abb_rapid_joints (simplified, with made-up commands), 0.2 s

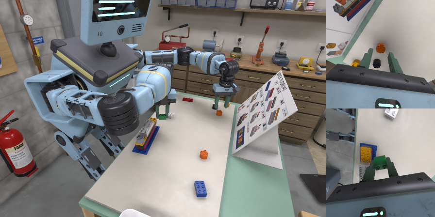R joints 129 19 -87 113 -79 93 -25, 394 -26 104, 0 -1 -100, 87 49 0, 31. L joints 124 31 -92 68 -86 93 -25, 630 237 70, 0 0 -100, -89 -46 0, 44. Torso joints 383. Base. Camera 648 -690 571, -30 80 -52, 93 37 3
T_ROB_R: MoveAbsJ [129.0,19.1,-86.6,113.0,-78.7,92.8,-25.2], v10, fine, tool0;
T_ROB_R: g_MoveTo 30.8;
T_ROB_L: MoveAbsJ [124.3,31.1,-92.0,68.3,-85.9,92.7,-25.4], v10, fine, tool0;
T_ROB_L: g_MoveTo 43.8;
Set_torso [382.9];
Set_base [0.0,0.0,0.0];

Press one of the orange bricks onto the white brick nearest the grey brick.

T_ROB_R: MoveAbsJ [131.5,18.7,-87.4,115.9,-76.4,91.2,-12.5], v100, fine, tool0;
T_ROB_R: g_MoveTo 21.2;
T_ROB_L: MoveAbsJ [124.4,31.2,-91.9,68.3,-85.9,92.8,-25.3], v10, fine, tool0;
Set_base [0.0,-0.1,0.0];
